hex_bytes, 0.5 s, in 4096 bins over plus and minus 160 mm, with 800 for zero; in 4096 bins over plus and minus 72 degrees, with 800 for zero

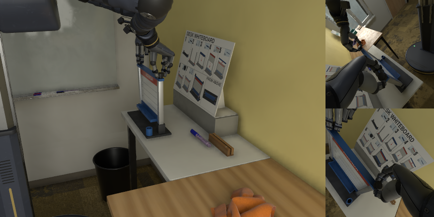R -10 307 1164, 0 100 0, 73 0 69, 20, tips 15 29 124, 24 65 125, 7 64 125, -10 43 56, -22 42 51. L -104 307 1407, 0 100 1, -6 -1 100, 19, tips 16 -29 124, 24 -65 126, 6 -62 124, -10 -42 56, -22 -42 51. Camera 571, 0 36 93, 100 0 0

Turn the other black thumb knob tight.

80E8067FF7F7804E77F208008008007F47F58007F47F38008008008008008008007ED7F380380D7FEC0CF3F800800800800800800800800800800800800800800800
